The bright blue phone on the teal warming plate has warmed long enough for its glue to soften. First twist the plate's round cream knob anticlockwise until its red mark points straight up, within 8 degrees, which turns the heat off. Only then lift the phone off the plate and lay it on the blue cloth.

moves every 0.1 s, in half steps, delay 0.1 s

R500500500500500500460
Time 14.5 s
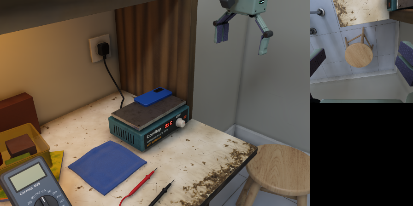C529 R555564436499600500439499579120e638540433

R496506499499506504460
R493518496496514511460
R489528494494522517460
R487534496495526521460
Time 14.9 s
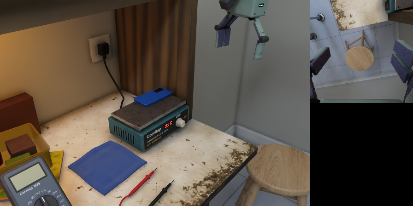C529 R554567435494600499445498583103e640541434

R484534492494528523460
R484534492492528523460
R484534492492530523460
R485534493492530523462
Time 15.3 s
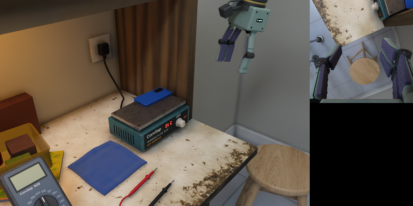C529 R550574434478597497464494593067e648546438

R485534493494528523500
R485534493494528523500
R484534492492528523500
R485536493492530523500
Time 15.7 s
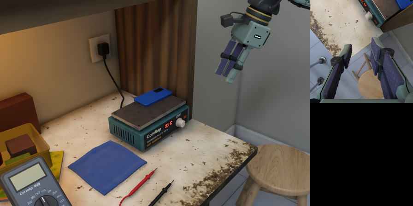C529 R547581432461592500486494599034e656551441

R485536495494530523500
R485534493494528523500
R484534492494528523500
R485534493492528523500
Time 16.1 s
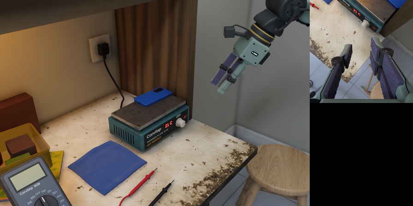C529 R544589431447585506508498600034e663556442

R485534493492528523500
R487534496494530523500
R485534495495530521500
R485534493493528521500
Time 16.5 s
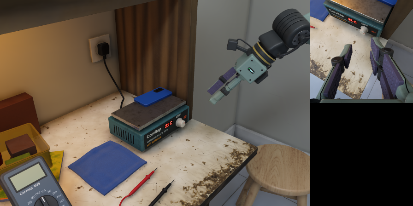C529 R541596430436575515529506596034e667559443

R485534493492528523500
R487534494494528523500
R485536493494530523500
R485534493494530523500
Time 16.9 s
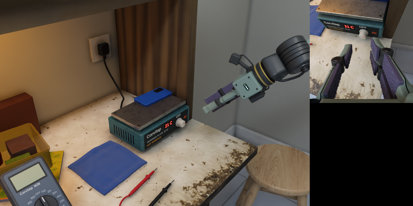C529 R538603428428565525546516587034e666565444

R485534493494530523500
R485534493494530523500
R487532494493526521500
R489528494494522519500
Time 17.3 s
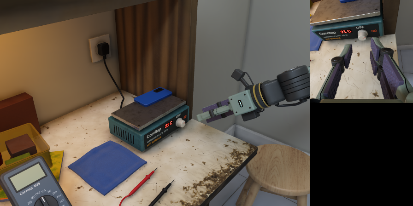C529 R535611427425554538560529575034e661576447

R492518497498516512500
R496508499500508506500
hold
hold
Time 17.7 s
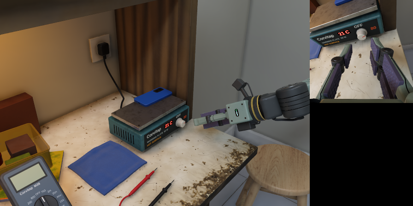C529 R533614426425549544564536568034e656585447

R496502501
R478512514501500498500
R461522527501500496500
R456528532
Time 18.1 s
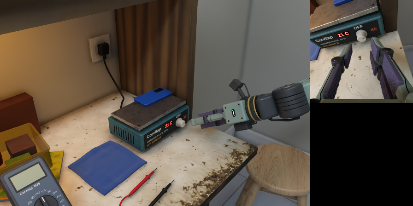C529 R530615428426550545564535568034e655585447

R459526526e472510497
R469520517e478506497
R481512513502500501500
R490506505
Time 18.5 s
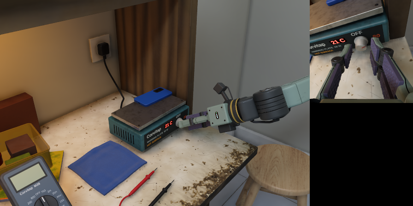C529 R523620433426550545564534569034e649587446

hold
R500500500
R502500501500500500480
hold
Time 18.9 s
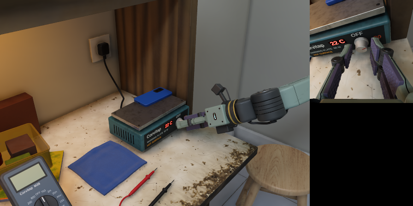C529 R522621434426550545564534569034e648588446

hold
hold
hold
hold
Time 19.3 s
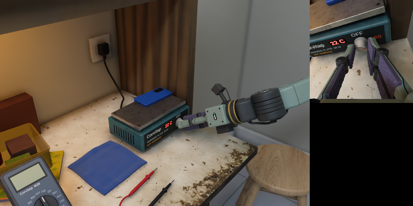C529 R522621434426550545564534569023e648588446

R502500501501502498500
R500500500510502491500
R500500500519500481500
R500500500525500477500
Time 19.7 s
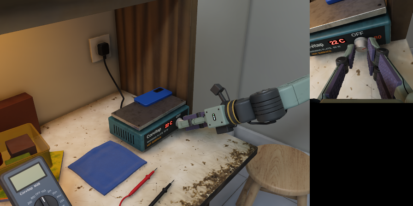C529 R522620434428551548566527570022e647587446

R500500500525500475500
R500500500528500473500e450448485
R500500500528500473500
R500500500528500473500
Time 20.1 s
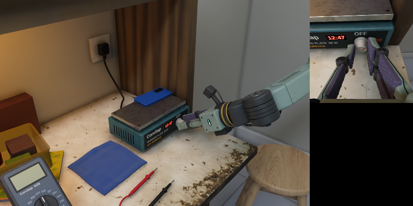C529 R521620433438553558568501573022e638577444

R500500500528500473500
R500500500528500473500
R500500500528500473500
R500500500528500473500
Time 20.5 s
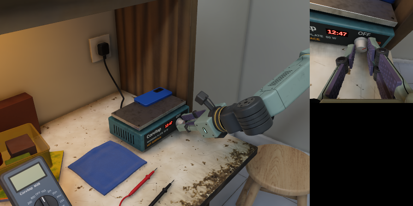C529 R521620433448551568566473570022e628569440

R500500500528500473500
R500500500527500475500
R500500500528500473500
R500500500528502473500
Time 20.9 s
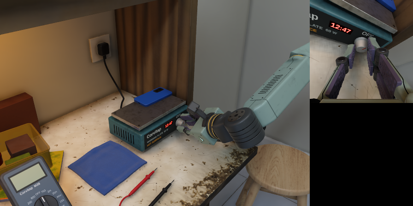C529 R521621433457545578558447562022e618564435

R500500500528502473500
R500500500525500477500
R500500500522500480500
R499500502513500487500
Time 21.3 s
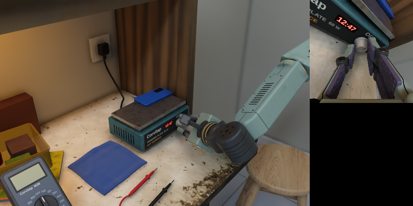C529 R521621432465536586547427550022e609561429

hold
hold
R501498503499500502512
hold
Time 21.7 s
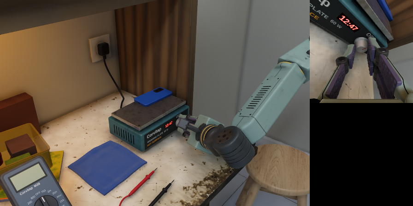C529 R521621432466534588544423546022e607561427

hold
R499502497
R499500496498500499504
R508482488491504501500
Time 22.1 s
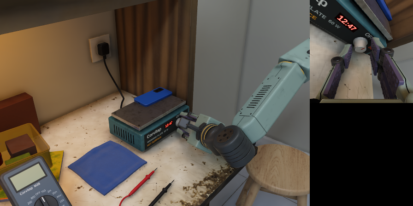C529 R521621433466534588544423547035e607561427

R515460482484510505512
R510446482474514508500e516474503
R499442491469518511520
R490440499466520512500
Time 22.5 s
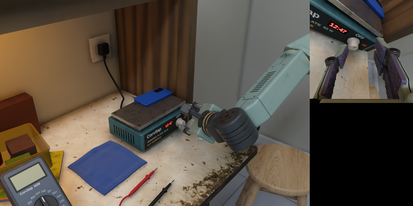C529 R523612429471545585551432553052e609558428

R482442504467520510514
R473448518469520511500
R463454530468518513510
R452464543468518513500
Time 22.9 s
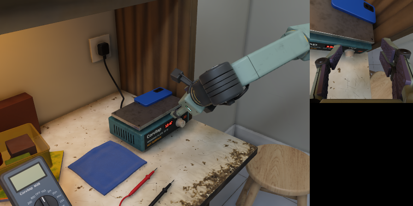C529 R518601432479562575564451559071e611555428

R442468552469518511505
R432476564469518511500
R427480573469518511500
R432486570473514510500
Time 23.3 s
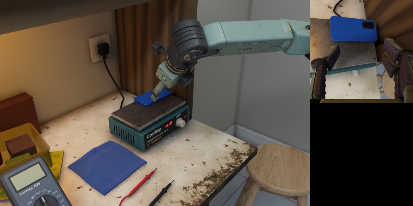C529 R505594443483577561575470558078e605558425

R444492559480512508500
R467496535492506506500
hold
hold
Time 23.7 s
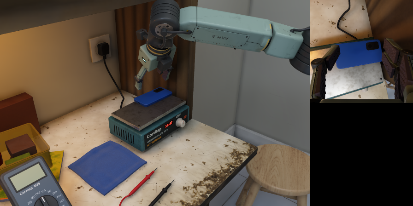C529 R496593454484584552581481556078e594560416

hold
R492512518
R485524537503500499500
R486536542503500497500
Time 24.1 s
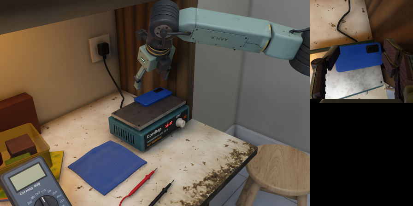C529 R495594456484583553581480556078e594561416

R489538534503500497500
R493534521
R497528508503500499500
R503514491501504498500
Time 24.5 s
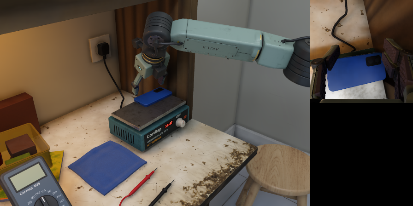C529 R493602462485583554580478556078e589565412

R506502475499510497500
R510498457496516499500
R517500451494520498500
R521500450495524496500
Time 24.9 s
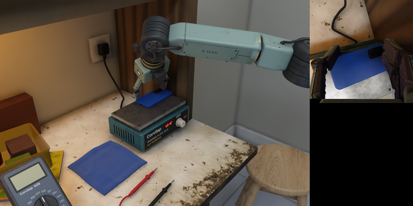C529 R495603456491584554584478549078e589566411

R526500448495524496500
R530500449493524496500
R534500455492524497500
R534500461494522498500
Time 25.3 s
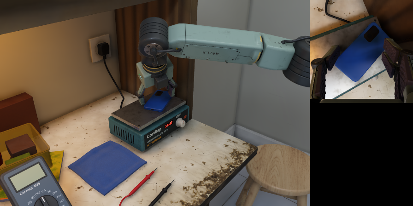C529 R500603445502586551591478534078e588564411

R532498468494520498500
R516484482495518503500
R502470494496520507500
R495466503496526511500
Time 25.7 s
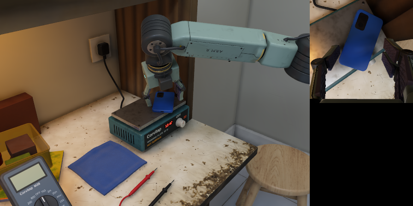C529 R505601440507588547596480522078e590563412

R496468507497530514500
R496478507499528515500
R497486508500522513500
R499496504499512508500
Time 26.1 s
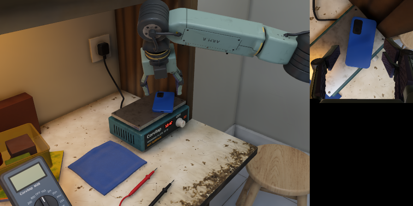C529 R504595441508589544599490502078e587561407

hold
hold
hold
R503526511501510498500
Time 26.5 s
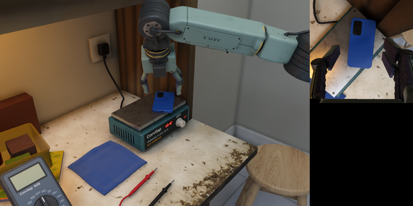C529 R504594441507590544600492499078e587561408

R506550521499518496500
R504554518499514496500
R503536511501506498500
R503518505501502498500
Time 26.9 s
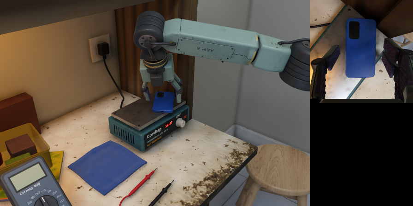C529 R505603445513590542599490490078e585564406

hold
hold
R500498500500500500472
hold
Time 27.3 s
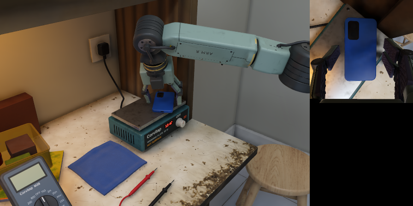C529 R505605445514589542599489490078e584566406

hold
R500500500
hold
hold
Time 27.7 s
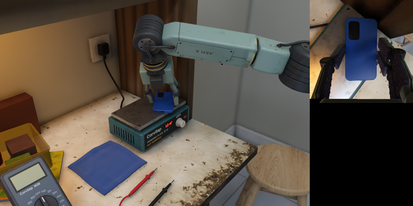C529 R505604445514589542599489489060e584566405

hold
hold
R500500500
R499492497
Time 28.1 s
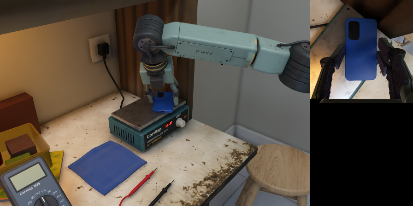C529 R505604445514589542599489489059e584566405

R499482496
R497470491
R496468488
R497480491
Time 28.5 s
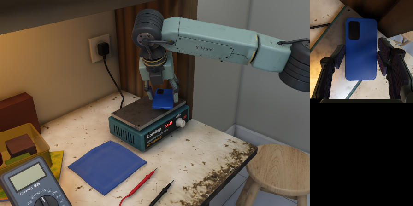C529 R505600444514590542599489489059e584564404

R499492496
hold
hold
R484494490500488500500
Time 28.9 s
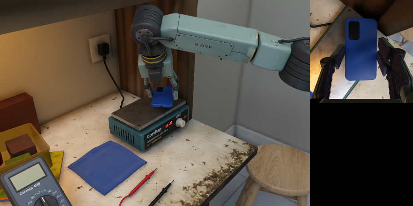C529 R504598443514589542599489489059e583563402

R468488481500476500500
R458484469502466501500
R453484463501462503500
R451488456499462502500
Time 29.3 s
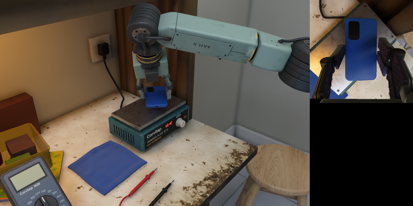C529 R498596438506589545599489508059e581562399

R450492449500462500500
R446496440500462500500
R445500431500462500500
R443508420500462500500
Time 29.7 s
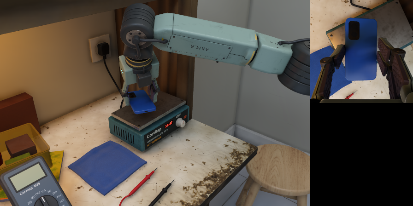C529 R487595427494589544593490535059e579561394

R443516411500462500500
R445530412500462500500
R448546417499462502500
R455570434499466502500
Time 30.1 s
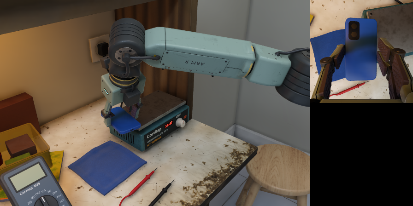C529 R475600409482589541580489559059e575563386

R467588455499470502500
R479588474500478500500
R487578487498486499500
R494556494497492501500
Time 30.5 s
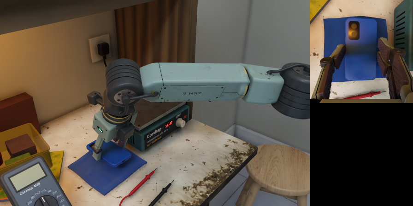C529 R469617400474589537567489573059e574571387

R499536497499496502500
R500518500
hold
hold
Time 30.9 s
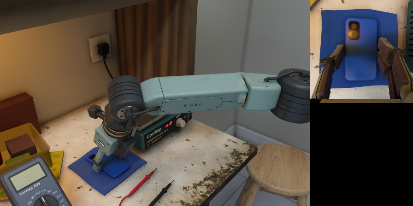C529 R468624399473589536565490575059e574575390

R500502500500500500521
hold
hold
hold
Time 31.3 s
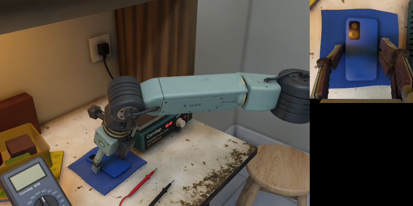C529 R468624399473589536565490575070e574575390

hold
hold
R502496501
R505480497
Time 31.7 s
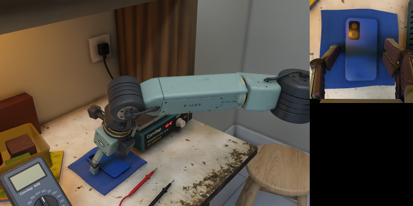C529 R468624399473589536565490575080e574575390

R511458493500500500525
R522440491
R532428492e517470531
R541426491
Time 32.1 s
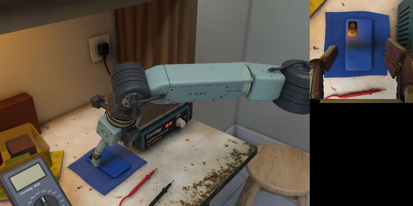C529 R472614398472589536565490575087e576571392

R545430492
R546438494
R539450496
R524470498
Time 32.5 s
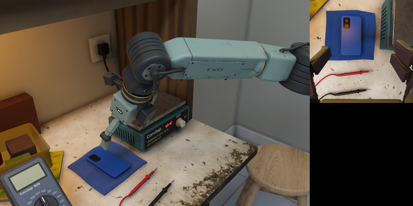C529 R481600396472589536565490575105e582565401

R509488499
hold
hold
hold
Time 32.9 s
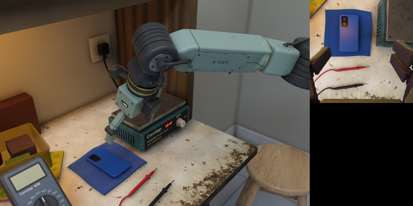C529 R483598396473589536565490575105e583562403

hold
hold
hold
hold
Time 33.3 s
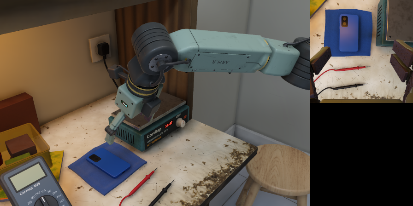C529 R483598396473589536565490575105e583562402

hold
hold
hold
hold
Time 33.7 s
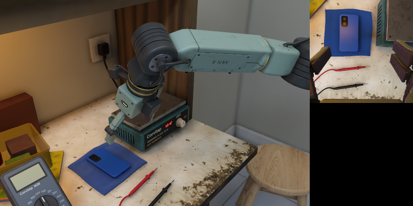C529 R483598396473589536565490575105e583562402

hold
hold
hold
hold
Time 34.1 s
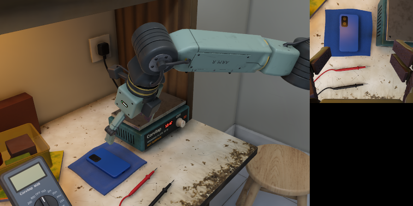C529 R483598396473589536565490575105e583562402

done
